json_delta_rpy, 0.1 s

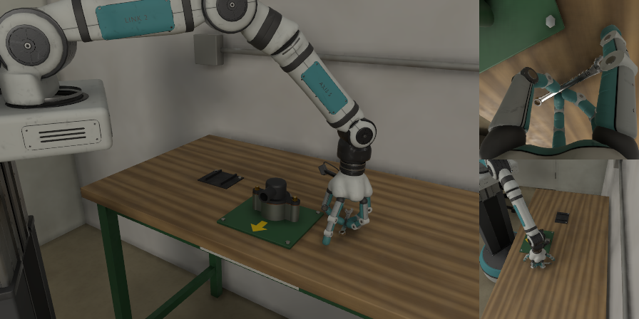R 702 -89 16, -1 0 -100, 73 -68 -1, 8, tips 0 -11 132, 94 -31 143, 7 10 132, -7 10 132, -93 -30 143. Base. Camera 159 -820 546, 31 88 -37, 94 -34 -1

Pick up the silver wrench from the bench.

{"arm": {"position": {"x": 0.0, "y": 0.7, "z": -0.7}, "grip": 0.00}}
